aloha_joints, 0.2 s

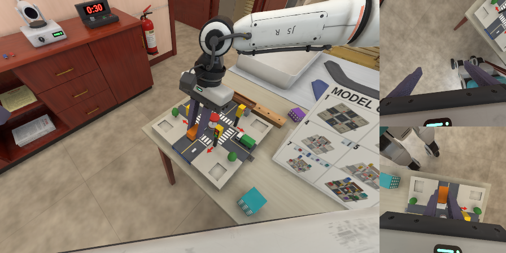R joints 104 28 -107 99 -68 72 117, 417 -62 958, -14 16 -98, 78 63 -1, 25. L joints -7 123 31 113 129 -95 36, 341 334 1163, 0 0 -100, 0 -100 0, 128. Torso joints 384. Base. Camera 144 -9 1345, 60 -8 -80, -13 -99 0
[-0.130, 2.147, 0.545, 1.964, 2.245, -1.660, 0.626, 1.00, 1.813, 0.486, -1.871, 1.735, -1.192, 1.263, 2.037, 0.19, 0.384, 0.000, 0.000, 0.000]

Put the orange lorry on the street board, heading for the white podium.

[-0.129, 2.146, 0.545, 1.964, 2.244, -1.660, 0.626, 1.00, 1.731, 0.459, -1.924, 1.731, -1.284, 1.169, 2.073, 0.00, 0.384, 0.000, 0.000, 0.000]
